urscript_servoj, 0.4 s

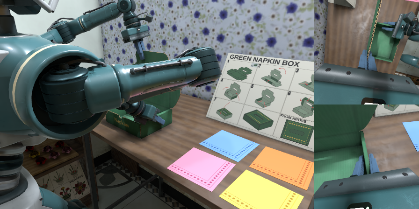R joints 95 21 -119 124 33 -89 112, 453 -78 35, 76 -10 -64, -1 -99 14, 17. L joints 104 28 -79 81 103 -92 -34, 521 76 263, 13 -27 -95, -99 -1 -13, 2. Torso joints 330. Base. Camera -129 -625 421, 67 64 -37, 69 -73 -1
servoj([1.6543, 0.3589, -2.0829, 2.1583, 0.5723, -1.5576, 1.9633]) # right
rq_move(216) # right
servoj([1.8153, 0.4902, -1.3740, 1.4219, 1.7948, -1.6023, -0.5916]) # left
rq_move(250) # left
set_torso([0.330])
set_base([0.000, 0.000, 0.0000])

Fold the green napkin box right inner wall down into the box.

servoj([1.6342, 0.3390, -2.1077, 2.1410, 0.5376, -1.5722, 1.9848]) # right
rq_move(224) # right
servoj([1.8362, 0.6247, -1.4099, 1.7631, 1.5654, -1.4057, -0.4478]) # left
rq_move(255) # left
set_torso([0.329])
